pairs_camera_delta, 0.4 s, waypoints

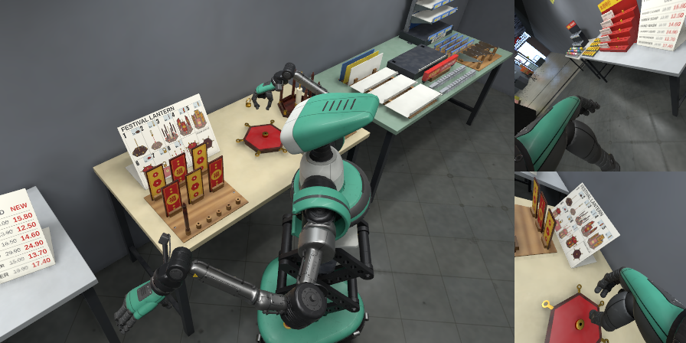R 25 -301 1862, -3 72 70, -96 -20 17, 31, tips 15 24 125, 23 69 126, 6 69 126, -10 41 66, -21 39 59. L -289 365 1041, -4 72 69, 94 -21 27, 96, tips 15 12 123, 21 -106 124, 4 -106 125, -13 -107 122, -28 -104 102. Base. Camera 1323, 3 -72 -69

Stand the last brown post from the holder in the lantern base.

R: position x=-94 y=+70 z=-91 rotation rx=-0.4 ry=-2.4 rz=-2.5 grip=-1 thumb thumb_x=+0 thumb_y=+0 thumb_z=+0 index index_x=+0 index_y=+0 index_z=+0 middle middle_x=+0 middle_y=+1 middle_z=+0 ring ring_x=+0 ring_y=+0 ring_z=+0 little little_x=+0 little_y=+0 little_z=+0 | L: position x=+0 y=+0 z=+0 | base forward=+0 left=+0 turn_left=+0.0
